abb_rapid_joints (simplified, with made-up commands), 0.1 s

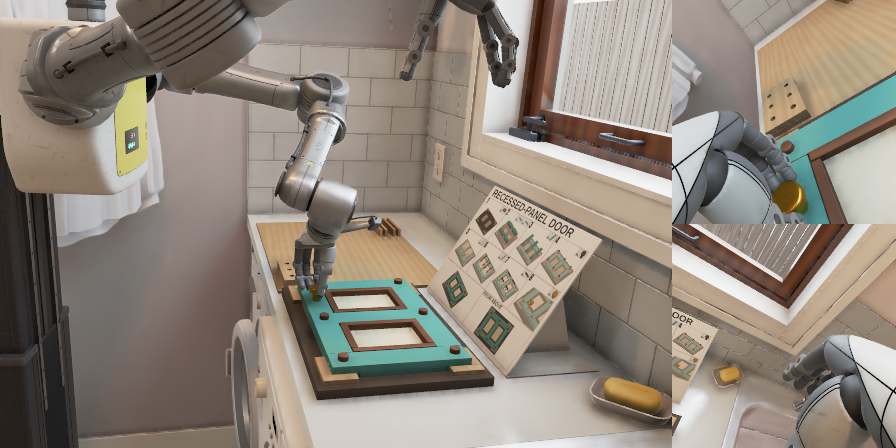R joints 79 74 -38 94 -104 96 -140, 626 -317 528, 0 0 -100, 99 -11 0, 104, tips 9 -10 133, 25 112 135, 7 113 135, -11 113 131. L joints 81 19 -98 104 94 -100 -150, 473 34 78, 0 1 -100, 31 -95 0, 28, tips 15 -30 134, 26 -74 136, 6 -75 135, -12 -67 132. Torso joints 915. Base. Camera 423 -1147 560, 7 96 -28, 100 -6 5
T_ROB_R: MoveAbsJ [79.2,74.4,-37.7,93.8,-104.2,95.6,-140.5], v10, fine, tool0;
T_ROB_R: g_MoveTo 103.7;
T_ROB_R: Set_thumb [8.8,-9.9,133.1];
T_ROB_R: Set_index [24.9,112.2,134.9];
T_ROB_R: Set_middle [6.5,112.7,135.3];
T_ROB_R: Set_ring [-11.4,113.1,131.3];
T_ROB_L: MoveAbsJ [81.4,19.2,-97.9,104.3,94.3,-99.7,-149.6], v10, fine, tool0;
T_ROB_L: g_MoveTo 28.3;
T_ROB_L: Set_thumb [15.2,-29.9,134.1];
T_ROB_L: Set_index [25.6,-74.3,135.9];
T_ROB_L: Set_middle [6.3,-74.5,135.5];
T_ROB_L: Set_ring [-11.6,-67.3,131.7];
Set_torso [915.0];
Set_base [0.0,0.0,0.0];

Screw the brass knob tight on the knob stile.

T_ROB_R: MoveAbsJ [79.2,74.3,-37.8,93.7,-104.3,95.6,-140.5], v10, fine, tool0;
T_ROB_L: MoveAbsJ [79.5,20.8,-94.1,100.0,101.2,-97.7,-138.9], v200, fine, tool0;
T_ROB_L: g_MoveTo 30.6;
T_ROB_L: Set_thumb [15.2,-27.8,134.2];
T_ROB_L: Set_index [25.6,-76.3,135.8];
T_ROB_L: Set_middle [6.3,-76.5,135.5];
T_ROB_L: Set_ring [-11.6,-70.2,131.7];
